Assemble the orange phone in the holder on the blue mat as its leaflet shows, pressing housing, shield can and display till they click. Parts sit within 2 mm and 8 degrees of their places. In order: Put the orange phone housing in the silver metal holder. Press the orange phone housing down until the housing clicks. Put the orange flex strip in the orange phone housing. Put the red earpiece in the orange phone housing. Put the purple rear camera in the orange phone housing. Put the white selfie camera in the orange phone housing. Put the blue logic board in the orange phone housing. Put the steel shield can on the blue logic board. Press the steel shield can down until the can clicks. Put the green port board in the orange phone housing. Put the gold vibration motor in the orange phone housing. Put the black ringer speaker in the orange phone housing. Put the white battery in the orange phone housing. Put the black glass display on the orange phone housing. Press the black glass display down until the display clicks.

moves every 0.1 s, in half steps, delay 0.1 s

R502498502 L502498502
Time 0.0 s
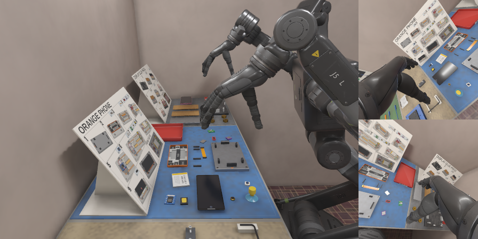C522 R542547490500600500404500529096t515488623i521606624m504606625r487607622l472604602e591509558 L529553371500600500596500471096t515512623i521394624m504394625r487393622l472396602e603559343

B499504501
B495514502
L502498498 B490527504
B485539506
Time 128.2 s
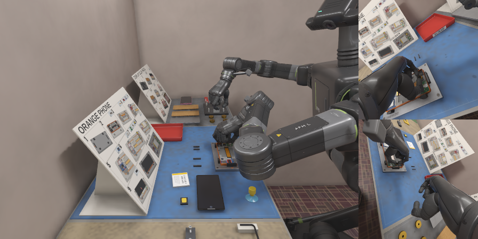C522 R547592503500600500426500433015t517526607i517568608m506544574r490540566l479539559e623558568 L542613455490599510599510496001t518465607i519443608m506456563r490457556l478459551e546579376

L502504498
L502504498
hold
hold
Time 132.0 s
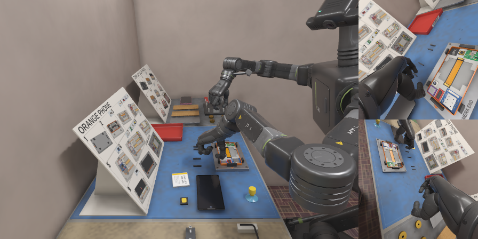C522 R546592503500600500426500433015t517526607i517568608m506544574r490540566l479539559e623558568 L523609422501600503578501437017t517476607i517430608m506456574r490460566l478461559e565564328

L457498432498550502500
L457498430498552502500
L459500430498552502500
L459502430498550502500
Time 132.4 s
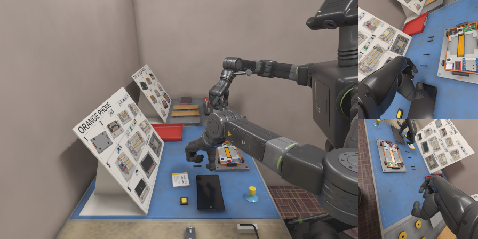C522 R546592503500600500426500433015t517526607i517568608m506544574r490540566l479539559e623558568 L515609410501600502556501417017t517476607i517430608m506456574r490460566l478461559e570563323

L459502430498550502500
L459504430498550500500
L459506430498548502500e479502519
L461508434500542502500
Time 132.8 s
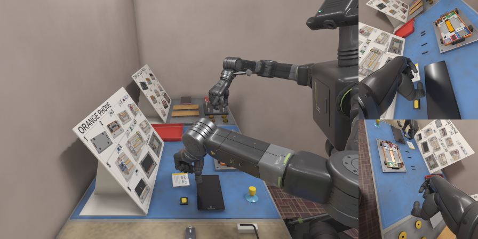C522 R546592503500600500426500433015t517526607i517568608m506544574r490540566l479539559e623558568 L506610395501600500524500403017t517476607i517430608m506456574r490460566l478461559e570564324

L465508442500534502500
L474510453498524500500
L482512467498512500500
L489508480
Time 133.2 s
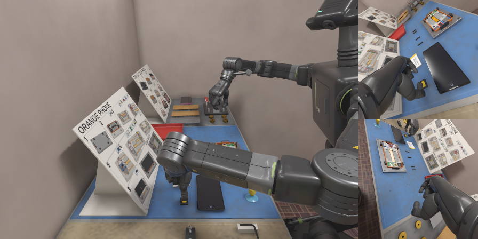C522 R546592503500600500426500433015t517526607i517568608m506544574r490540566l479539559e623558568 L499612383500600500500500400017t517476607i517430608m506456574r490460566l478461559e566565328

hold
L500498498
hold
hold
hold
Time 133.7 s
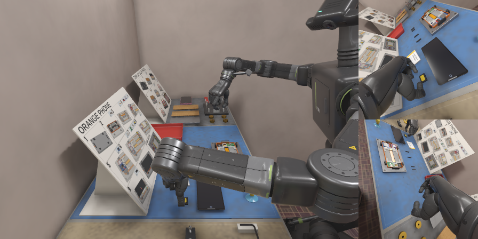C522 R546592503500600500426500433015t517526607i517568608m506544574r490540566l479539559e623558568 L497614381500600500499500400017t517476607i517430608m506456574r490460566l478461559e565566329

hold
L502496502
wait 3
L502504502
L502510502
L502514502
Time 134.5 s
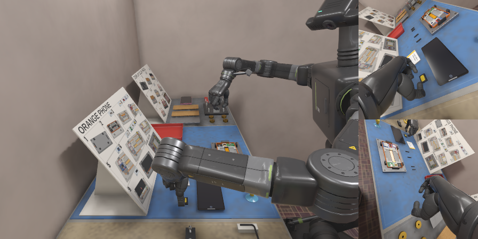C522 R546592503500600500426500433015t517526607i517568608m506544574r490540566l479539559e623558568 L497614381500600500499500400017t517476607i517430608m506456574r490460566l478461559e565566329

L502514502
L502514500
L502512500
L502506500
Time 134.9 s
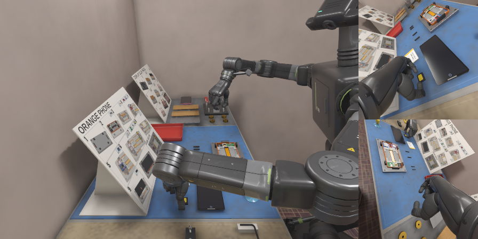C522 R546592503500600500426500433015t517526607i517568608m506544574r490540566l479539559e623558568 L497618381500600500499500400017t517476607i517430608m506456574r490460566l478461559e565567329

L502502502
hold
Lt501495500i501505500
hold
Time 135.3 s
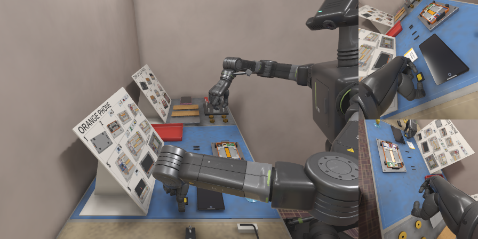C522 R546592503500600500426500433015t517526607i517568608m506544574r490540566l479539559e623558568 L497619381500600500499500400017t517476607i517431608m506456574r490460566l478461559e565568329

Li501506500
Lt500498500i500506500
Lt499501499i500502499
Lt500498498i501504497m500500498r500500498l501500498
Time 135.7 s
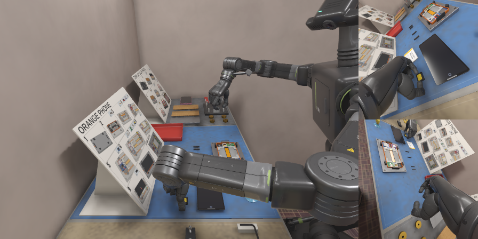C522 R546592503500600500426500433015t517526607i517568608m506544574r490540566l479539559e623558568 L498619381500600500499500400012t517473607i517436609m506456574r490460566l478461559e565568329

Lt500495497i501505496m500500497r500500497
Lm500500497l501499497
Lt500494498i501507498m500500497r500500497l501500497
Lm500500497r500500497
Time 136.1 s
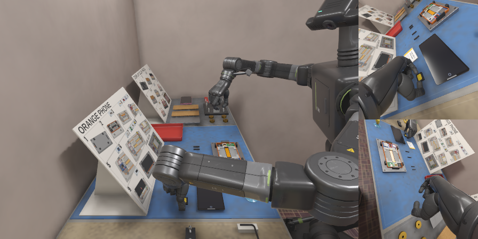C522 R546592503500600500426500433015t517526607i517568608m506544574r490540566l479539559e623558568 L497619381500600500499500400011t517472606i517435608m506456571r490460564l479460557e565568329

Lm500500497r500500497l500500498
hold
Li501507497m500500497r500500497l500500498
hold
L504488502m500500497r500499497l500499498
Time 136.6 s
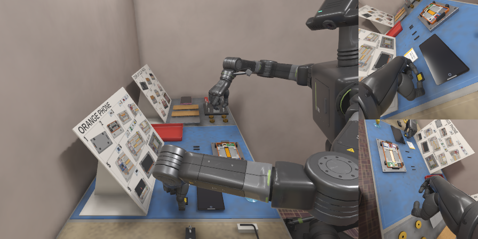C522 R546592503500600500426500433015t517526607i517568608m506544574r490540566l479539559e623558568 L497619381500600500499500400011t517472607i518436608m507456566r490460559l479461553e565568329

L506476508
L515462529m500500497l500499499
L529456553m500499498r499499499l500499499e498482498
L542458576500502498500
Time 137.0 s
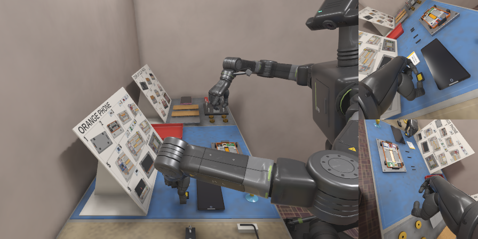C522 R546592503500600500426500433015t517526607i517568608m506544574r490540566l479539559e623558568 L499614385500600500499500400011t517472607i518436608m507456564r490459557l479459552e565567329

L548464590500502496500
L555474600500502494500r500499499l500499499
L555478602500502494500
L555484602502502494500e475496529
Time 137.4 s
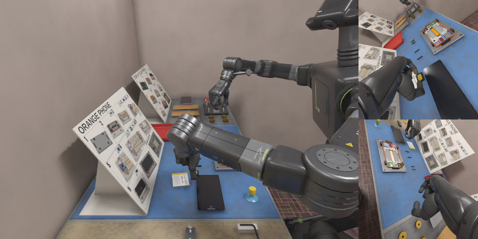C522 R546592503500600500426500433015t517526607i517568608m506544574r490540566l479539559e623558568 L509608403503600499498499400012t517472607i518436608m506455563r490458556l478458551e563565330

L553488602502502494500e474496533
L555492600502502492500e470498539
L557496603500502492500
L555500602500500494500
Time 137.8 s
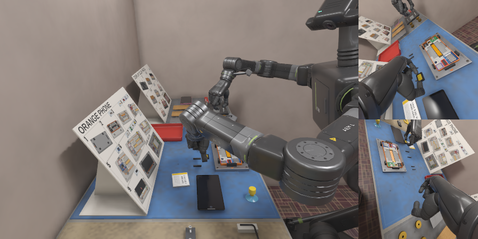C522 R547592503500600500426500433015t517526607i517568608m506544574r490540566l479539559e623558568 L519606423508600500496500400012t517472607i518436608m506455563r490458556l478458551e558564336

L553502600500500494500
L553506598502502494500
L553510596502502494500e471504563
L546514582
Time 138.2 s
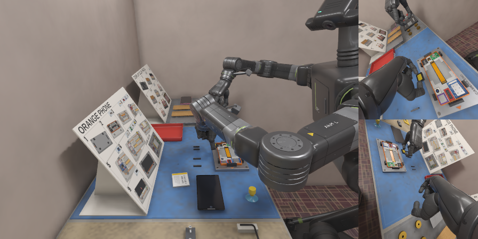C522 R547592503500600500426500433015t517526607i517568608m506544574r490540566l479539559e622558568 L530607443512599499495500400012t517472607i518436608m506455563r490458556l478458551e551565348

L537516566500500498500
L526518545
L515514527
L507508512
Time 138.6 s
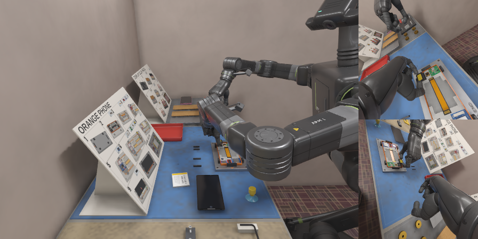C522 R547592503500600500426500433015t517526607i517568608m506544574r490540566l479539559e623558568 L536611456514599499495499400012t517472607i518436608m506455563r490458556l478458551e547567358

hold
L502498498
hold
hold
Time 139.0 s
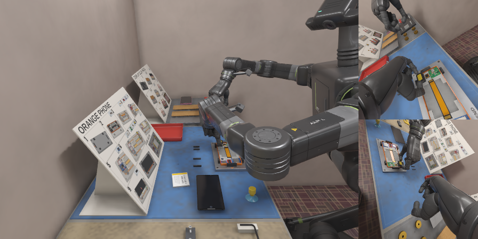C522 R547592503500600500426500433015t517526607i517568608m506544574r490540566l479539559e623558568 L537612457514599499495500400012t517472607i518436608m506455563r490458556l478458551e547567359

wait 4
L500504496500500496500
L500508496498500494500
L500508498498498494500
L502506500
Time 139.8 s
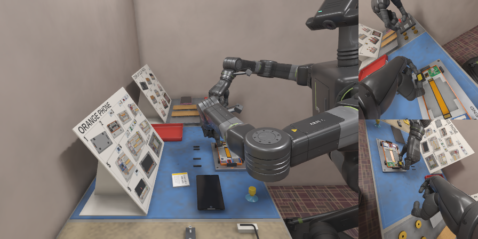C522 R547592503500600500426500433015t517526607i517568608m506544574r490540566l479539559e623558568 L537613457516599498495499400012t517472607i518436608m506455563r490458556l478458551e547568359

hold
hold
L500498500
L498498502
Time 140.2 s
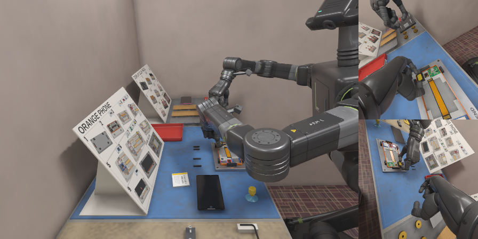C522 R547592503500600500426500433015t517526607i517568608m506544574r490540566l479539559e623558568 L537614457517598498496499400012t517472607i518436608m506455563r490458556l478458551e547568359

hold
L500498500
L500500500
hold
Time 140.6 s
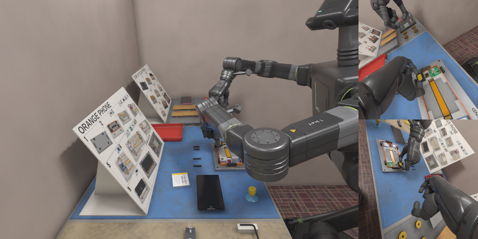C522 R547592503500600500426500433015t517526607i517568608m506544574r490540566l479539559e623558568 L536614457517598498496499400012t517472607i518436608m506455563r490458556l478458551e547569360

L500502500
Lt501495497i501505498r500499500
Lt500498499i500502499
Lt500501500i500499500r500501500
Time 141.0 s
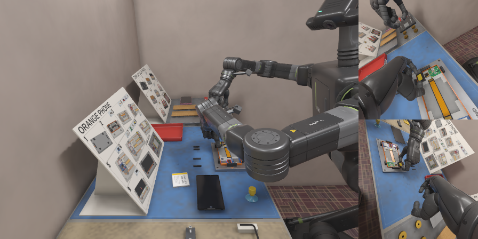C522 R547592503500600500426500433015t517526607i517568608m506544574r490540566l479539559e623558568 L536614457517598498496499400012t518472607i518436608m506455563r490458556l478458551e547569360

Lt499502500r500501500
Lt499503500i500497500
Lt499502500m500500501
Lt500500499m500501503r500501502l500501501
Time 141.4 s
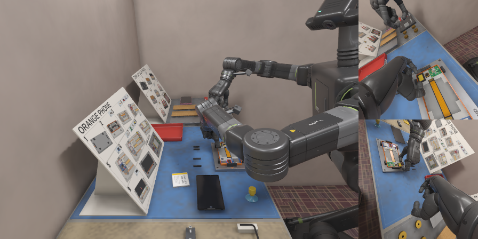C522 R546592503500600500426500433015t517526607i517568608m506544574r490540566l479539559e623558568 L536614457517598498496499400015t517475607i518434608m506455563r490458556l478458551e547569360

Lm500501506r500500504l500501503
L502498496m500500506r500501503l500502504
Lt500499500m500500506r500501506l501502506
Lm500500505
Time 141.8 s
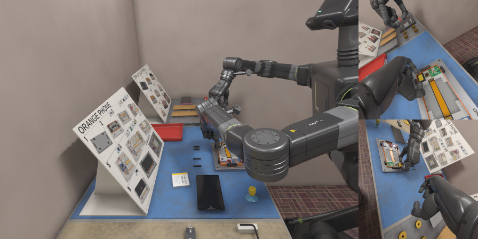C522 R547592503500600500426500433015t517526607i517568608m506544574r490540566l479539559e623558568 L536614457517598498496499400015t517474606i518433608m506456569r490459560l478460554e547569360

Lr500500504l500500503
Lm500500502r500500502l500500502
Lm500500501r500500502
L500492496t499505500i499494500r500500502
L496482490t498510500i498489499l501500501
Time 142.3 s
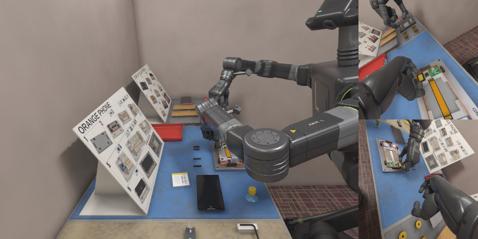C522 R547592503500600500426500433015t517526607i517568608m506544574r490540566l479539559e623558568 L536614457517598498496499400014t517474606i518433608m506456574r490460565l478461559e547569360

L483474475500500502500t497514508i498485508
L464472454500498504500t498516514i498483516
L449474434500496506500t499517516i499484516e512482459
L438478421500496506500t501514510i500487508e518484451
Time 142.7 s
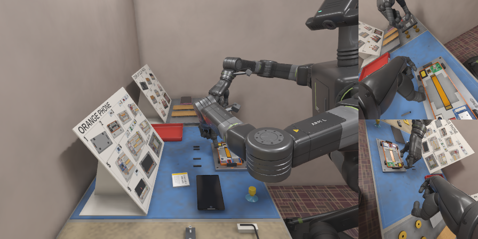C522 R547592503500600500426500433015t517526607i517568608m506544574r490540566l479539559e623558568 L532610453516599498496499400036t515487614i515416617m506456574r490460566l479461559e548567357

L436484415500494508500e520488451
L436490415500494510500t501504501e522496453
L436494415500494510500t501503500e520496459
L434496415500494510500t499502500e520498463
